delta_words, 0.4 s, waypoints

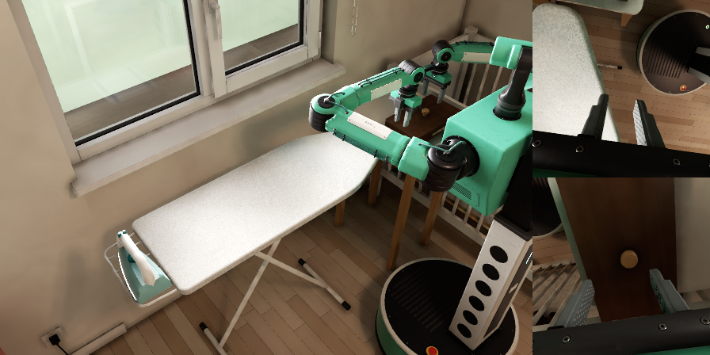R 664 1195 1774, 0 100 1, -60 -1 80, 70. L 478 1135 1526, 0 100 0, 60 0 -80, 32. Base. Camera 1356, -2 68 73, 100 3 0

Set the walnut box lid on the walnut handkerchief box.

R right 9 up 44 near 11 tipaway 0 L right 0 B500500500
